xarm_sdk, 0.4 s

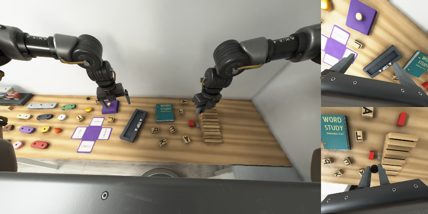R 448 -194 947, 0 0 -100, 33 -94 0, 21. L 481 245 945, 0 0 -100, 31 -95 0, 110. Base. Camera 125 2 1401, 60 2 -80, 3 -100 0
right.set_servo_cartesian([447.6, -194.4, 947.0, 180.0, 0.1, 19.1])
right.set_gripper_position(160)
left.set_servo_cartesian([481.5, 245.5, 945.2, 179.8, -0.2, 18.2])
left.set_gripper_position(850)
base.move(0.0, 0.0, 0.0)

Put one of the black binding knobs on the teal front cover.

right.set_servo_cartesian([454.1, -149.8, 943.3, 180.0, 0.1, 29.5])
right.set_gripper_position(76)
left.set_servo_cartesian([481.2, 245.2, 945.7, 179.8, -0.2, 18.2])
